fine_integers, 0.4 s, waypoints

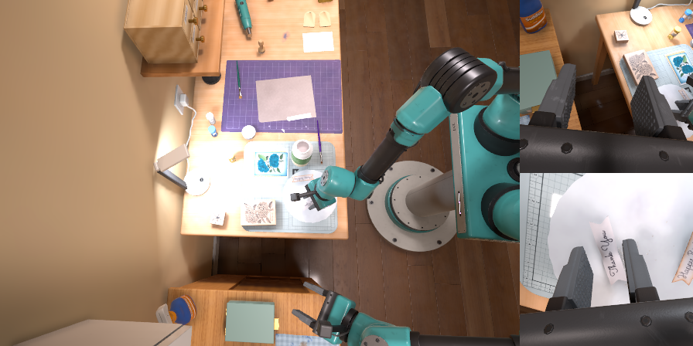R 663 156 54, 29 18 -94, 50 -86 -1, 32. L 692 445 351, 83 -31 -46, -34 -94 0, 56. Camera 755 340 1118, 9 -25 -97, -99 -9 -7
66315,15632,5380,-28999,-7829,-5026,3234,69221,44501,35147,25036,-4413,15123,5600

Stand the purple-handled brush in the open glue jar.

65555,15161,7580,-29013,-7818,-4994,3234,69260,44427,35084,24999,-4472,15148,5600
